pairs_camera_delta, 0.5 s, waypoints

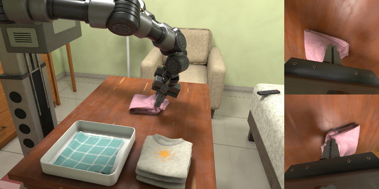R 69 40 970, -33 76 56, -94 -34 -9, 4. L 81 -9 1078, -37 86 35, 93 37 6, 3. Camera 510, 0 -90 -44

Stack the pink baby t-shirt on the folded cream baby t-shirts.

R: position x=+1 y=+1 z=-1 rotation rx=-0.1 ry=+0.1 rz=-0.2 grip=+20 | L: position x=+0 y=+2 z=+1 rotation rx=+0.1 ry=+0.1 rz=-0.3 grip=+21
